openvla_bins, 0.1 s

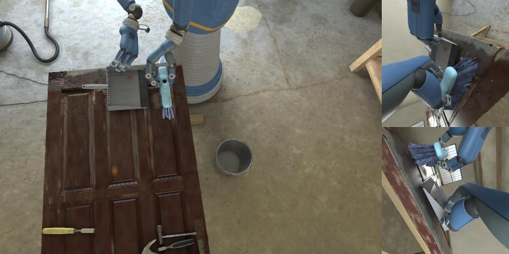R -400 -335 1451, -59 70 40, 35 68 -65, 0, tips 26 61 196, 36 84 199, 8 88 200, -22 81 193. L -141 -244 1380, 16 91 38, 99 -13 -10, 40, tips 26 -42 198, 37 -107 200, 7 -109 199, -22 -103 194. Camera 2160, 6 -33 -94

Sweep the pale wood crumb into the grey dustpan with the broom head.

128 130 129 129 126 129 0 128 128 128 128 128 128 128 128 128 128 128 128 125 128 131 128 128 128 42 128 128 128 128 128 128 128 128 128 128 128 128
